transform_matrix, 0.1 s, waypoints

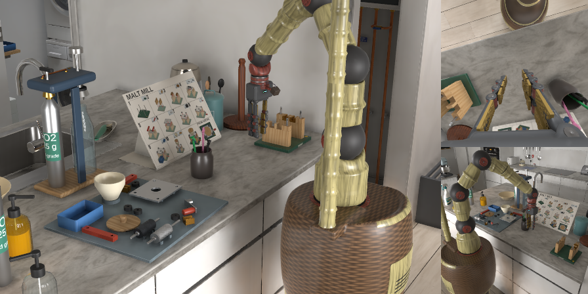R 473 -212 157, 0 -1 -100, 17 98 -1, 35. Base. Camera -794 1714 990, 56 -75 -36, -80 -60 0
matrix: -0.985 0.173 0.002 0.473 0.173 0.985 -0.007 -0.212 -0.003 -0.006 -1.000 0.157; gripper: 0.035
base: 0.000 0.000 0.000

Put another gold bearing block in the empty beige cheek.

matrix: -0.960 0.281 -0.004 0.446 0.281 0.960 -0.002 -0.064 0.003 -0.003 -1.000 0.130
base: 0.000 0.000 0.001
